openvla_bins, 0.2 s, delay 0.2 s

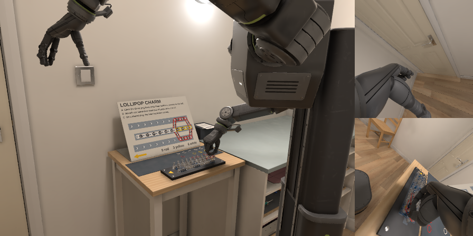R 158 172 1115, -1 97 23, -87 10 -48, 0, tips 14 36 92, 16 44 93, 6 38 53, -8 36 47, -18 35 43. L -282 -144 619, -1 97 23, 100 3 -7, 81, tips 13 10 103, 18 -89 104, 3 -89 105, -11 -90 102, -24 -88 86. Base. Camera 466, 1 -97 -23

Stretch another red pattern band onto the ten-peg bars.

123 129 125 128 128 128 0 128 128 128 128 128 128 128 128 128 128 128 128 128 128 128 128 128 128 128 128 128 255 128 128 128 128 128 128 128 128 128 128 128 128 128 128 128 128 128 128
